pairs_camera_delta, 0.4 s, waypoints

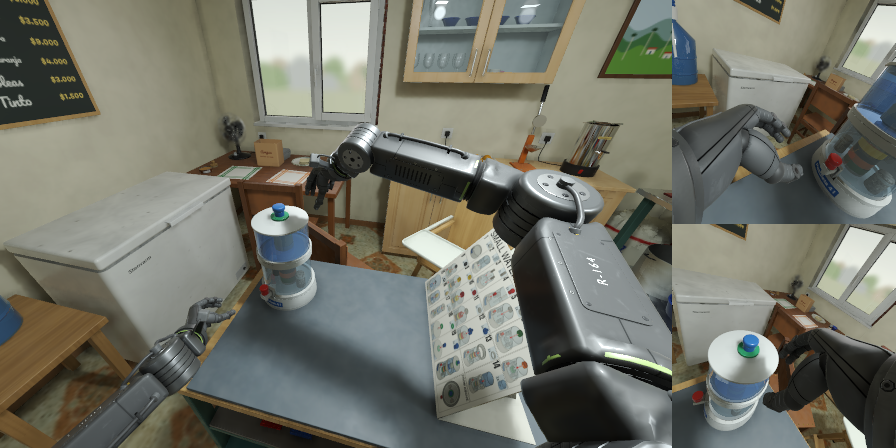R -56 -64 616, -35 78 52, -31 -62 72, 50, tips 12 8 104, 20 71 105, 5 71 105, -9 34 55, -19 34 49. L -282 211 627, 46 4 89, 85 28 -45, 40, tips 12 -13 104, 20 -65 105, 5 -66 106, -8 -34 56, -18 -33 50. Base. Head -26 32. Camera 667, 0 -85 -53

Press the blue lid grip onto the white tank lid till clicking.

done
